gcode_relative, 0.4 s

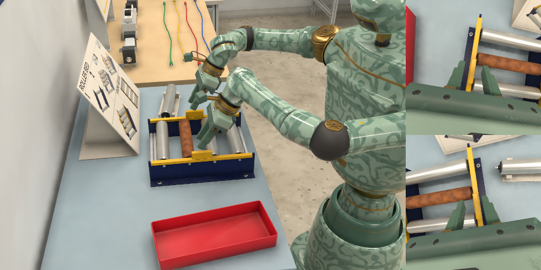R 543 -299 130, 48 -7 -87, -20 -98 -3, 34. L 596 -79 140, 51 -15 -85, -28 -96 0, 34. Camera 936 873 879, -28 -77 -58, -94 35 -2

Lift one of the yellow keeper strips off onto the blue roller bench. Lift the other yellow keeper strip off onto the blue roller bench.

T1 G91 G1 X0.0 Y1.0 Z0.6 A-0.9 B0.4 C-1.4 S34.0
T2 G91 G1 X2.8 Y-1.5 Z-1.7 A-0.3 B-0.4 C1.0 S34.0
